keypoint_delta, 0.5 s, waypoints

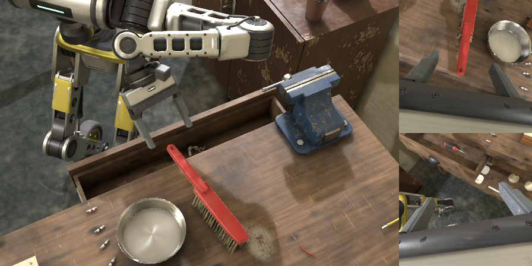R -511 748 723, 67 66 -34, -37 -10 -92, 110. L -57 848 568, 42 69 -58, -81 0 -59, 88. Camera 1862, 1 83 56, 100 -1 0

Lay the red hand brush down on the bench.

R500500500 L490475515501499500501499500
